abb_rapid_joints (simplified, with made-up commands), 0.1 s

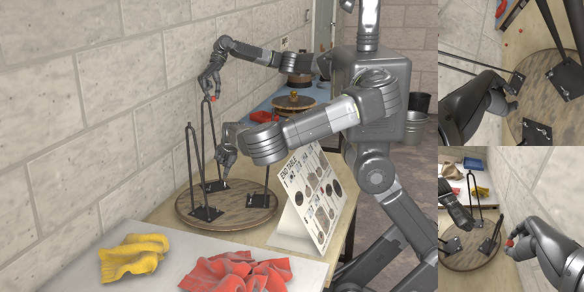R joints 65 64 -46 86 105 -77 -7, 487 -323 359, -20 32 -93, 85 53 0, 6, tips 15 33 124, 16 63 126, 7 45 63, -10 43 56, -22 42 50. L joints 75 19 -98 93 68 -38 -17, 441 -80 142, 27 -1 -96, 3 100 -1, 7, tips 15 -31 124, 15 -62 125, 6 -43 75, -10 -40 66, -21 -39 59. Torso joints 333. Base. Camera 381 1360 818, 5 -93 -37, -100 -4 -4
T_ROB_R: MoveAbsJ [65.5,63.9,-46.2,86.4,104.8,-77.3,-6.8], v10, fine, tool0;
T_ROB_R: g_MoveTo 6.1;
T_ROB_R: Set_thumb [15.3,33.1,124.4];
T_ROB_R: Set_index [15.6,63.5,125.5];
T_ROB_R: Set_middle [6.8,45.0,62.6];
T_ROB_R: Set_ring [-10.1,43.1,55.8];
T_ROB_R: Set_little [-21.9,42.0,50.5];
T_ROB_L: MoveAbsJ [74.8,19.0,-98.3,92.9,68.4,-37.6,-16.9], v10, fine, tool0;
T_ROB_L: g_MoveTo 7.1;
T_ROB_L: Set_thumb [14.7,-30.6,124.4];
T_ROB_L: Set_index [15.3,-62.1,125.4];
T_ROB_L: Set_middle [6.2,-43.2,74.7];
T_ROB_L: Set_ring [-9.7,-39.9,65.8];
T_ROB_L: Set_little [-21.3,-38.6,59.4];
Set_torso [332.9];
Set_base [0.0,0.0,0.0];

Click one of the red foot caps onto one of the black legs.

T_ROB_R: MoveAbsJ [73.6,55.7,-46.9,80.9,102.3,-83.7,-4.6], v400, fine, tool0;
T_ROB_R: g_MoveTo 0.0;
T_ROB_R: Set_thumb [16.5,44.0,121.2];
T_ROB_R: Set_index [17.1,52.1,122.4];
T_ROB_R: Set_middle [6.7,44.5,63.0];
T_ROB_R: Set_ring [-10.2,42.7,55.9];
T_ROB_R: Set_little [-21.4,41.5,50.8];
T_ROB_L: MoveAbsJ [74.8,19.0,-98.3,93.0,68.3,-37.6,-16.9], v10, fine, tool0;
T_ROB_L: g_MoveTo 7.4;
T_ROB_L: Set_thumb [14.7,-30.4,124.4];
T_ROB_L: Set_index [14.9,-62.8,125.5];
T_ROB_L: Set_middle [6.1,-43.1,74.7];
T_ROB_L: Set_ring [-10.2,-40.0,65.9];
T_ROB_L: Set_little [-21.0,-38.5,59.5];
Set_base [0.1,0.0,0.0];
